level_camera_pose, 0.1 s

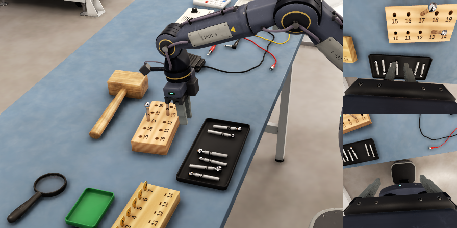R 282 581 1305, 0 100 0, 44 0 90, 110. L 1 760 1101, 10 99 -2, 36 -2 93, 22. Camera 872, -3 56 83, 100 5 0
R571645576500600500544500590110 L500690525510599498536498593022

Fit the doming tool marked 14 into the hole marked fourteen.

L503692514524597492534499594022
